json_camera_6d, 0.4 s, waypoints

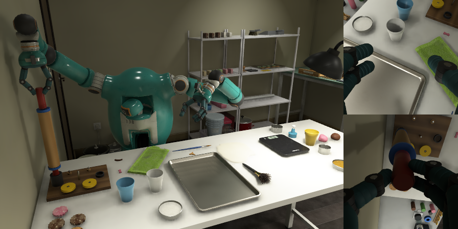R -502 -91 982, 3 94 33, 86 -19 47, 18, tips 0 -17 145, 12 17 146, -12 18 146. L 77 5 1158, -56 77 -31, -68 -22 70, 65, tips 0 42 145, 12 -40 146, -12 -40 146. Base. Camera 652, -3 -94 -33
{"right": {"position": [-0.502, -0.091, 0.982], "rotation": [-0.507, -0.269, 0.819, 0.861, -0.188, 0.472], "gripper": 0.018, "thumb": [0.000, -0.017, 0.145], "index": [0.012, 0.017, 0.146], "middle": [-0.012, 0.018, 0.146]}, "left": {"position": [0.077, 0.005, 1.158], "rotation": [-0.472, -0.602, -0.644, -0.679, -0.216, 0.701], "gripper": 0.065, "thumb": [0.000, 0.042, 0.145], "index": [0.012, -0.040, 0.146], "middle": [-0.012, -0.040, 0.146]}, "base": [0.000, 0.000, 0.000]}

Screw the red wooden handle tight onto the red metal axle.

{"right": {"position": [-0.503, -0.090, 0.984], "rotation": [0.359, -0.316, 0.878, 0.933, 0.103, -0.344], "gripper": 0.003, "thumb": [0.000, -0.001, 0.139], "index": [0.012, 0.004, 0.142], "middle": [-0.012, 0.005, 0.142]}, "left": {"position": [0.077, 0.005, 1.157], "rotation": [-0.473, -0.602, -0.643, -0.679, -0.216, 0.701], "gripper": 0.066, "thumb": [0.000, 0.042, 0.145], "index": [0.012, -0.041, 0.147], "middle": [-0.012, -0.041, 0.147]}, "base": [0.000, 0.000, 0.000]}
